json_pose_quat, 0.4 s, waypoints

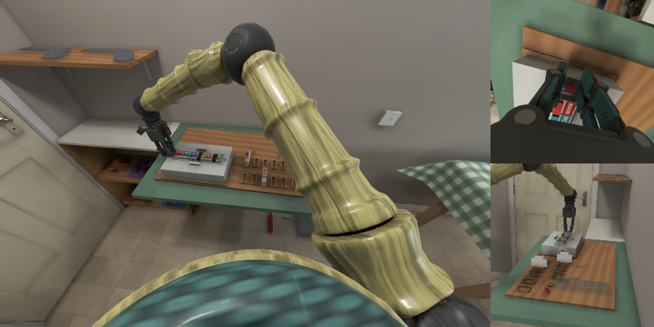R 795 228 95, -2 -3 -100, 94 -35 -1, 25. Base. Head -12 46. Camera 129 -17 628, 68 -14 -72, -21 -98 0
{"arm": {"position": [0.795, 0.228, 0.095], "rotation": [0.008, 0.821, 0.571, -0.015], "gripper": 0.025}, "base": [0.000, 0.000, 0.000], "head": [-0.209, 0.802]}

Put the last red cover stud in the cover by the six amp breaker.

{"arm": {"position": [0.795, 0.226, 0.107]}}
